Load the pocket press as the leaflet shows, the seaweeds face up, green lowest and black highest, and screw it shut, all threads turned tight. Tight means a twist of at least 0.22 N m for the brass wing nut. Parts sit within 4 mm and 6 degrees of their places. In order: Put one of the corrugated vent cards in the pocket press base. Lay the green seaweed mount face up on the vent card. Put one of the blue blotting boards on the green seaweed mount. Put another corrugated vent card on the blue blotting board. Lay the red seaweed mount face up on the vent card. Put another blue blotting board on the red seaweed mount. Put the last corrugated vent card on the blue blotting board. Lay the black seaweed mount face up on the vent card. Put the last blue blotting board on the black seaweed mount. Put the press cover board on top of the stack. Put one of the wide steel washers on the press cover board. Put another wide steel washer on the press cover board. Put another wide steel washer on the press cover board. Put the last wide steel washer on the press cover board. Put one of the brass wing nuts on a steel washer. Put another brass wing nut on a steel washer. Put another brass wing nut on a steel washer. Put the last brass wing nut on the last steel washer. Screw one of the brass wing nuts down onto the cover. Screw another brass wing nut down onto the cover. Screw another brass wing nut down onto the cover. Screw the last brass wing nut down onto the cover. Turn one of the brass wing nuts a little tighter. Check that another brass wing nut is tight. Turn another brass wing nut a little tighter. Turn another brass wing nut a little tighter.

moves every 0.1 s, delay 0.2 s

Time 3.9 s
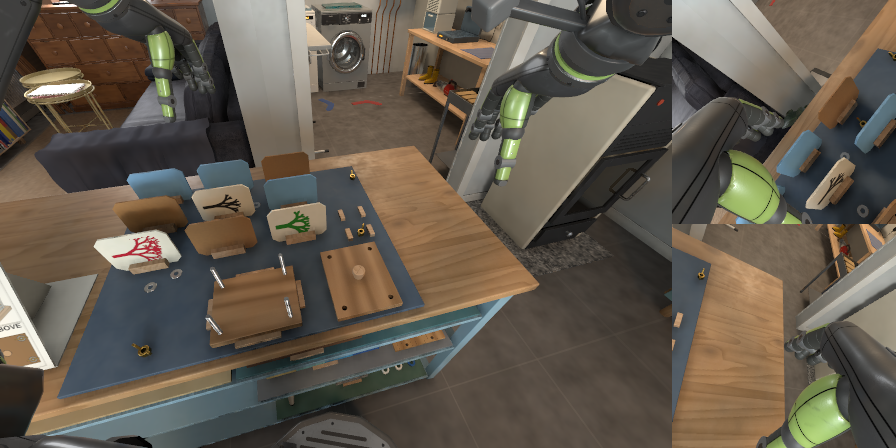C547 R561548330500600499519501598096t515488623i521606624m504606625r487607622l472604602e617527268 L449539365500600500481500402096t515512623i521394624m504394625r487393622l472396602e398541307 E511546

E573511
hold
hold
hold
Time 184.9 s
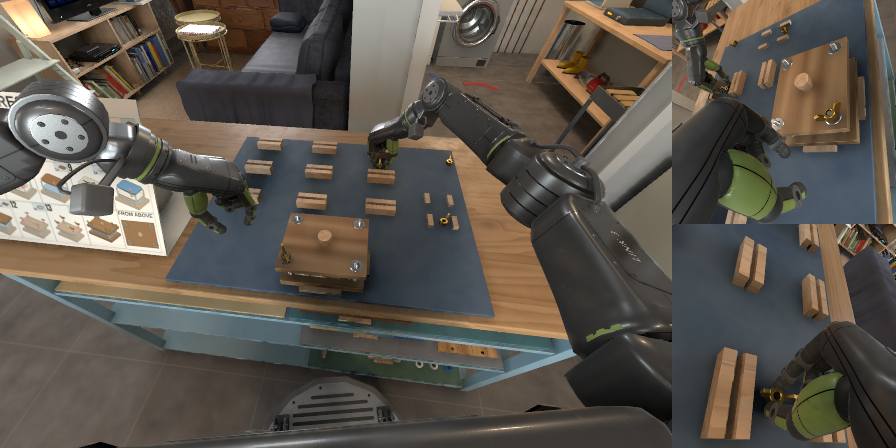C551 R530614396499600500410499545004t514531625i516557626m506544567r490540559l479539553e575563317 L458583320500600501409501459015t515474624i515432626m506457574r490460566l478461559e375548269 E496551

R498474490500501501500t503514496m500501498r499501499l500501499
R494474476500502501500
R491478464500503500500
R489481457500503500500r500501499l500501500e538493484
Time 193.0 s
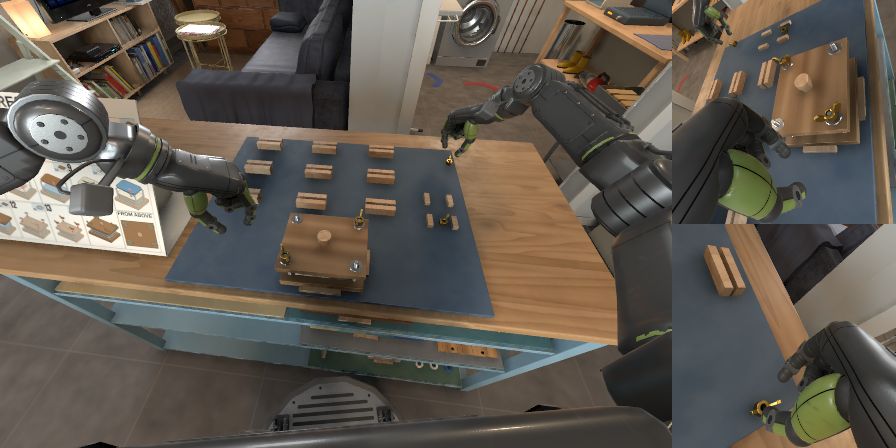C551 R578604400499600502445498583015t515525625i515568626m507544574r490541566l479539559e599558306 L458582320500600501409500459015t515474624i515432626m506457574r490460566l478461559e375548269 E496551

R504517500
R502517499
R501514499500500499500
R500508499
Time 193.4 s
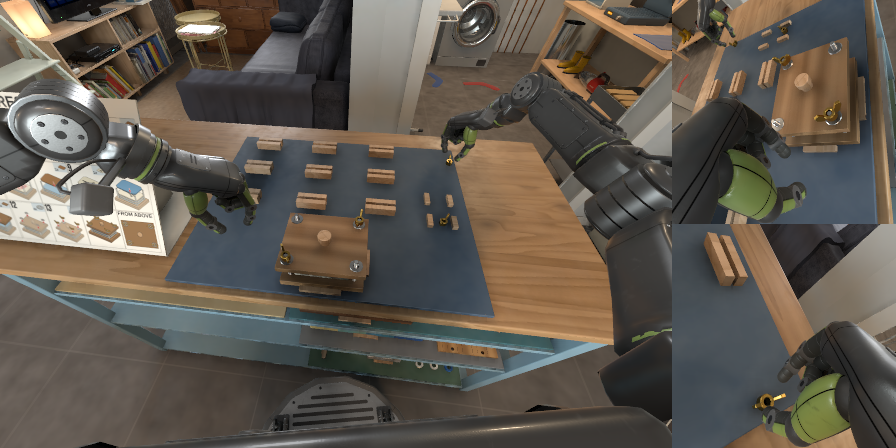C551 R579609401499600502445498583015t515525625i515568626m507544574r490541566l479539559e598561307 L458583320500600501409500459015t515474624i515432626m506457574r490460566l478461559e375548269 E496551

R499503499
hold
hold
hold
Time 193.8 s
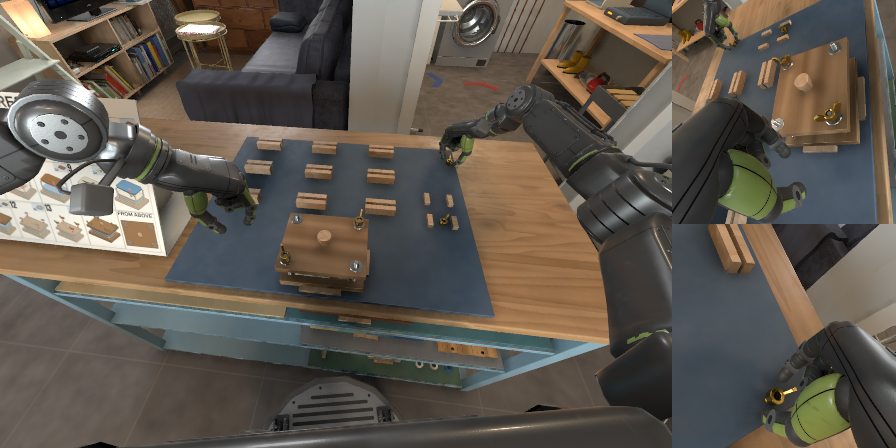C551 R580614401500600501445499583015t515525625i515568626m507544574r490541566l479539559e598563307 L458583320500600501409500459015t515474624i515432626m506457574r490460566l478461559e375548269 E496551

R500499499
hold
R500500499
hold
R500501499t500506500i500494500
hold
Ri501494500
Rt500507499i501494500
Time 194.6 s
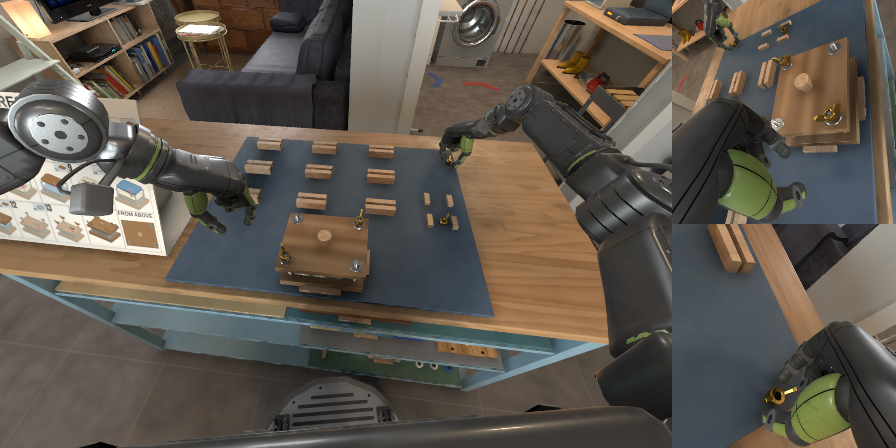C551 R580614401500600501445499583013t515526625i515565626m507544574r490541566l479539559e597563307 L458582320500600501409500459015t515474624i515432626m506457574r490460566l478461559e375548269 E496551

R499500500t500508499i501494500
Ri500494500
Rt500503499
Rt500507498i500494498m500500499
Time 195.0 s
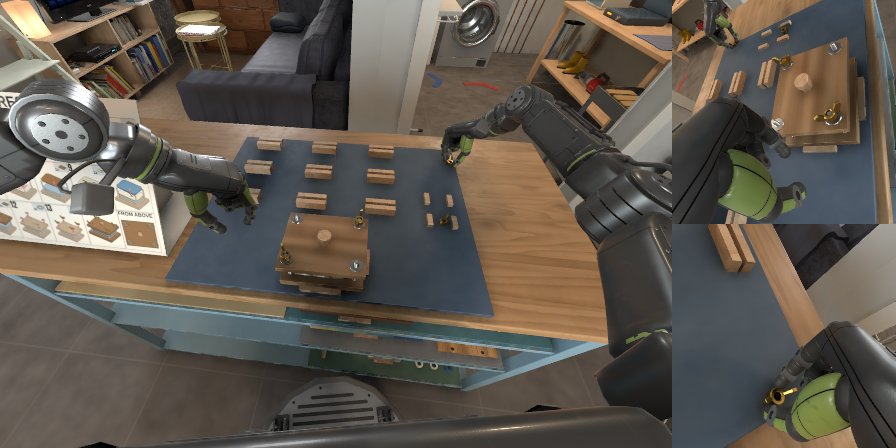C551 R580614401500600501445499583007t515529625i516559626m507544574r490541566l479539559e597563307 L458583320500600501409500459015t515474624i515432626m506457574r490460566l478461559e375548269 E496551

Rt501512496i502491496m500500497r500500497l501501498
Rt501515496i502488495
Rt501514496i502489496m500500497r500500497l501500497
Ri502489496m500500497r500500497l500500498
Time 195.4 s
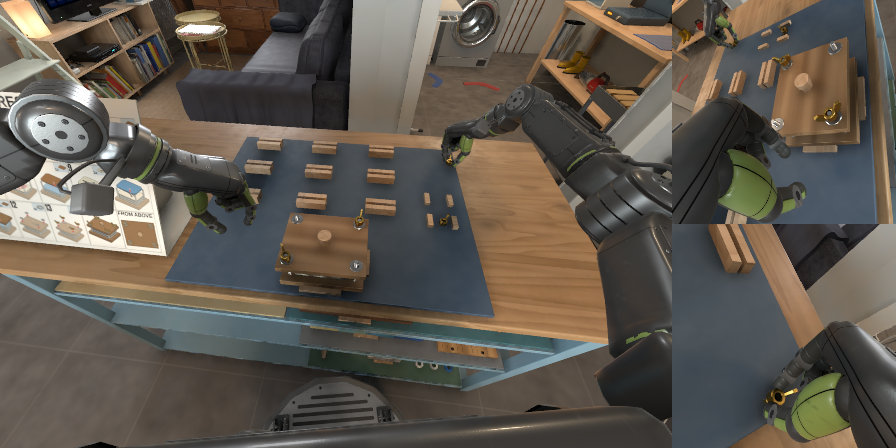C551 R580614401500600501445499583005t515530625i516557626m507544572r490541564l479539558e597563307 L458583320500600501409500459015t515474624i515432626m506457574r490460566l478461559e375548269 E496551

Rm500500497l500500498
Rm500500497r500500497l500500498
hold
R500496499m500500497r500500497l500501498
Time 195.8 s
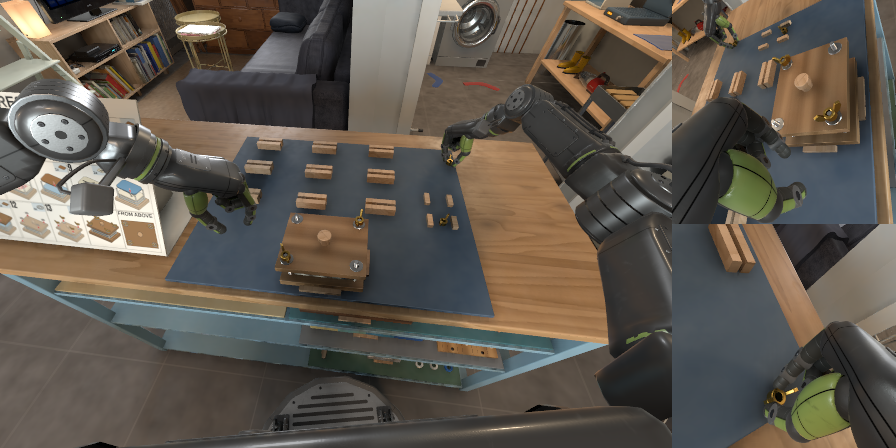C551 R580614401500600501445499583005t515531624i517557625m507544568r490541561l479540555e597563307 L458583320500600501409500459015t515474624i515432626m506457574r490460566l478461559e375548269 E496551

R500492499500499500500
R497487494500496500500t501511497i501490497m500500497r500501497l500501498
R490484487500493501500t501508498i500494498m500500497l500501498
R482484477501491501500t501506499i500495499m500500499r499502499l500501499
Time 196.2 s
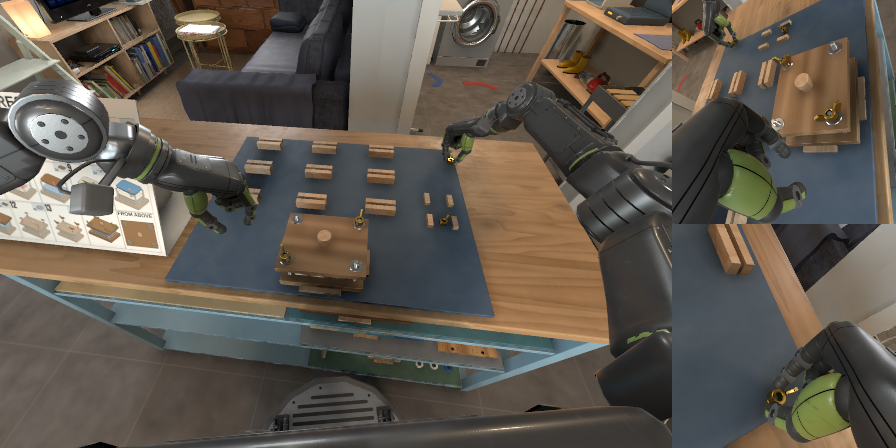C551 R579612401500600501444499583004t515531624i517557625m507544566r490541558l478540553e597562307 L458583320500600501409500459015t515474624i515432626m506457574r490460566l478461559e375548269 E496551

R474485466501489500500i501494498m500500501r499501501l500500501
R469485459500487500500t501507499i501493498
R467485457499487500500t501508498i501492497r500500501
R467486458499487500500t501510497i501491497l501500500
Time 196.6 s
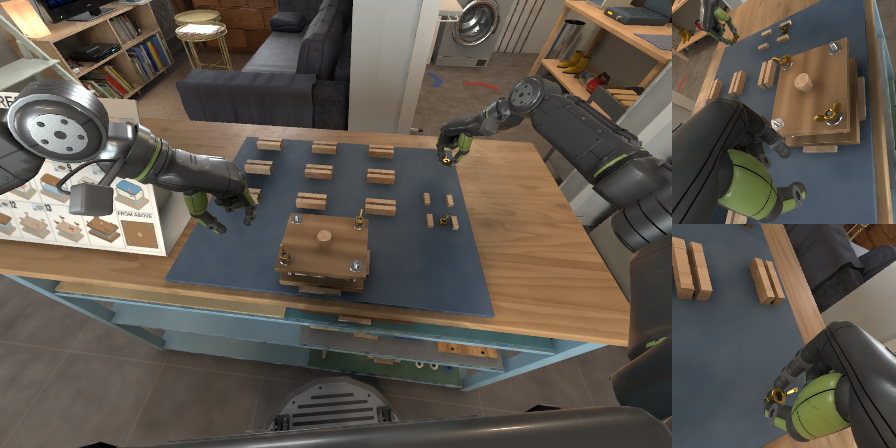C551 R571606390499600502432498574005t515531625i516558626m507544565r490542557l478541553e605562301 L458582320500600501409500459015t515474624i515432626m506457574r490460566l478461559e375548269 E496551

R467486458499487501500t502511497i502490497m500501499r500501499l501500499e513494488
R467486458499487501500t502512497i502489496m500501498r500501498l500501498
R466485458500487501500i502487496
R466486458500487500500
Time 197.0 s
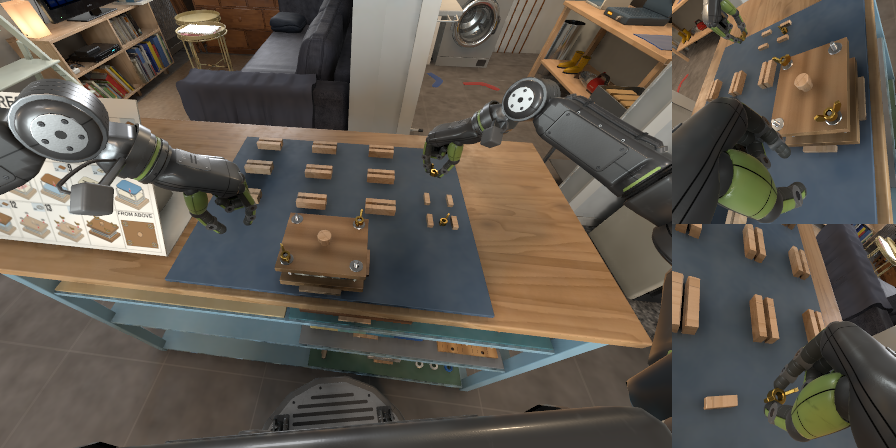C551 R557600372499600501420498559005t515531624i516558626m507545565r490543558l479541553e613561294 L458583320500600501409500459015t515474624i515432626m506457574r490460566l478461559e375548269 E496551

R467486458499487500500
R468486458499487500500t501513496
R467485458499487501500
R466485458499487501500t501511497i502490496m500500499
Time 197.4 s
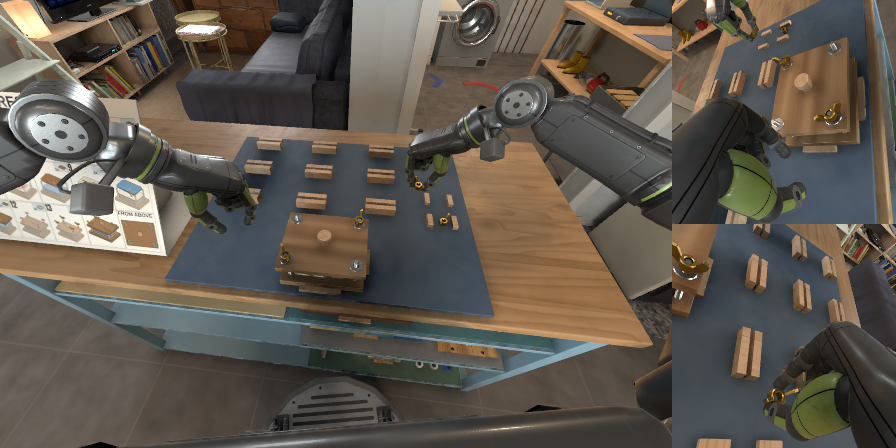C551 R543595354499600501410499543005t516531625i516557626m507545563r490543556l478542551e616559291 L458583320500600501409500459015t515474624i515432626m506457574r490460566l478461559e375548269 E496551

R467486458499486500500t500512497i502488496e496494506
R467486458500486500500t500508498i501492497
R467486459500486500500t500509498i501491497
R467486459499486500500t501508498i501492497
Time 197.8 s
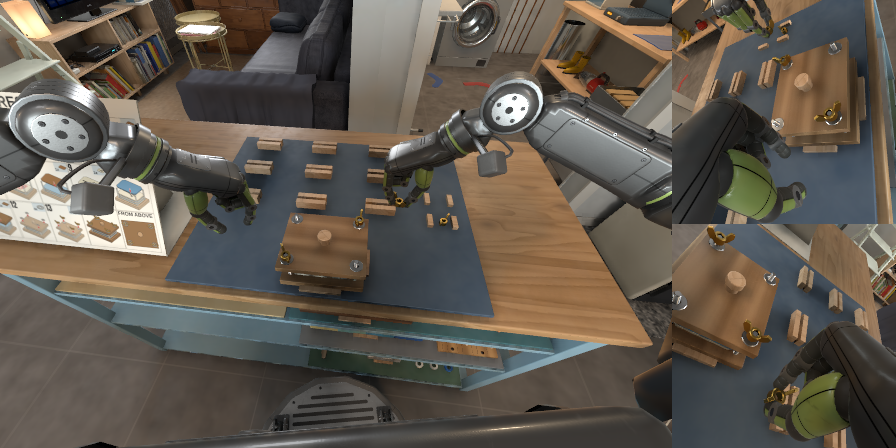C551 R527588334499600501402498521005t515531625i516557626m507545563r490543556l478542551e614557294 L458583320500600501409500459015t515474624i515432626m506457574r490460566l478461559e375548269 E496551

R467486458499486501500t501506498i501494498m500499502r500500501l501499501
R469488460500487501500m500499503r500499502
R473493464500489500500l501499502
R480502474499492500500m499500502r500499502e488498511
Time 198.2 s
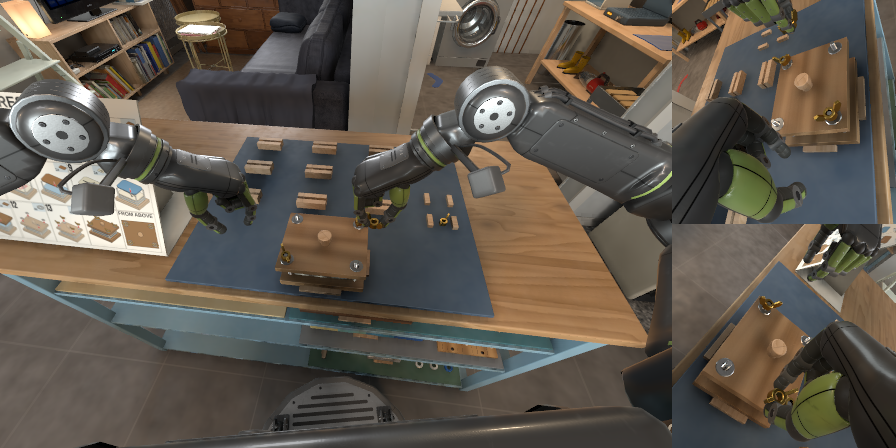C551 R513583317498600500400498501005t515531624i516558626m507544564r490543557l478541552e608555300 L458583320500600501409500459015t515474624i515432626m506457574r490460566l478461559e375548269 E496551

R491512487
R498514496500499501500
hold
hold
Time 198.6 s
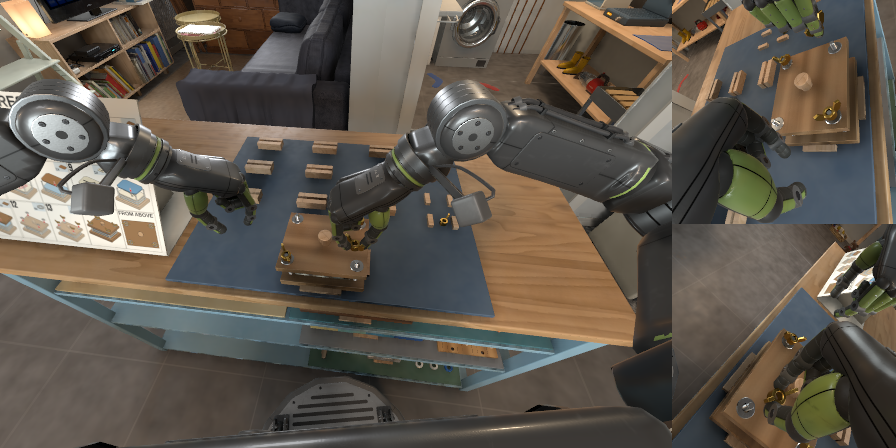C551 R508586310498600499400498494005t515531624i516558626m506544566r490542559l479541553e604555303 L458583320500600501409501459015t515474624i515432626m506457574r490460566l478461559e376548269 E496551

R501499500500500500500
hold
R501502498
R503508496
R505512495
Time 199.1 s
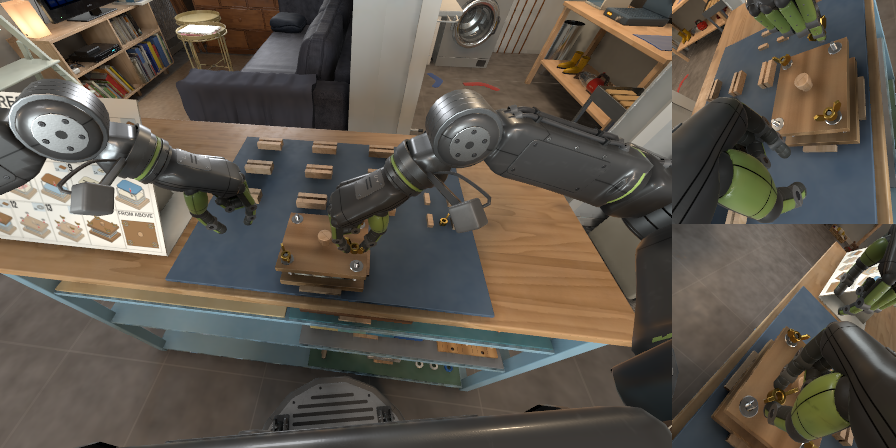C551 R508587310498600499400498494005t515531624i516558626m506544566r490542559l479541553e605557303 L458583320500600501409501459015t515474624i515432626m506457574r490460566l478461559e375548269 E496551

R505512494
R503509495
R501505498
R499503500
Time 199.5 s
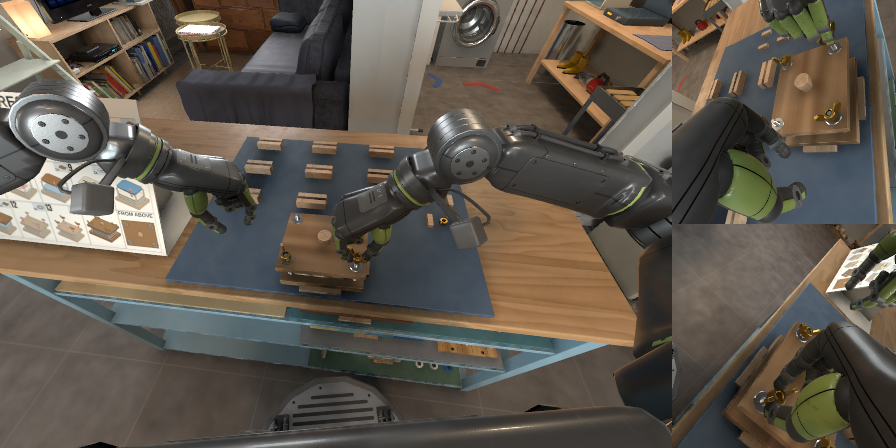C551 R509592308498600499400498494005t515531624i516558626m506544566r490542559l479541553e606559301 L458583320500600501409501459015t515474624i515432626m506457574r490460566l478461559e375548269 E496551

R499502501
R499502501
hold
R500501499
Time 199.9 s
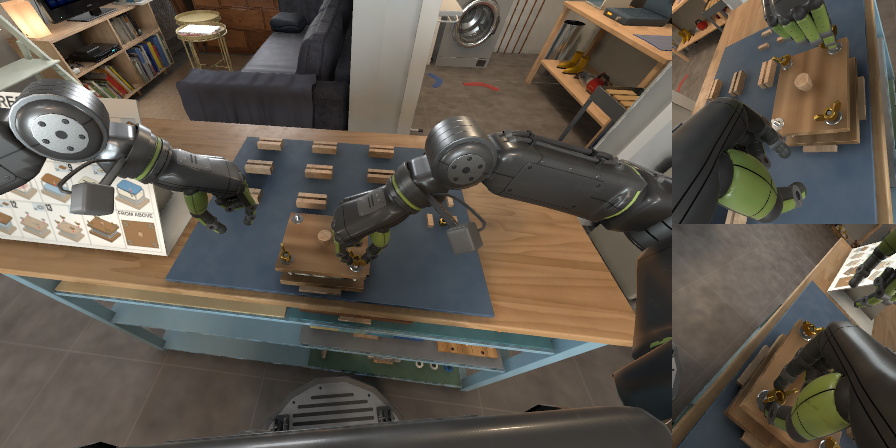C551 R509594308498600499400498494005t515531624i516558626m506544566r490542559l479541553e606560301 L458583320500600501409501459015t515474624i515432626m506457574r490460566l478461559e375548269 E496551

R500501499
R501502499
R501502499
R501502499
